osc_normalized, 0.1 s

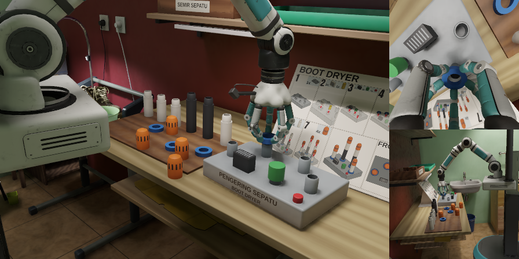R 624 -9 880, 0 -1 -100, 98 19 0, 46, tips 0 -30 146, 30 -10 147, 18 26 146, -19 26 146, -29 -9 146. Base. Camera 0 -692 1254, 47 80 -37, 87 -50 1

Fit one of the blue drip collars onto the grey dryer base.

[0.002, 0.002, -0.028, 0.000, 0.000, 0.000, 0.60, 0.000, 0.000, 0.000, 0.000, 0.000, 0.000, 0.000, 0.000, 0.000, 0.000, 0.000, 0.000, 0.000, 0.000, 0.000, 0.000, 0.000, 0.000]
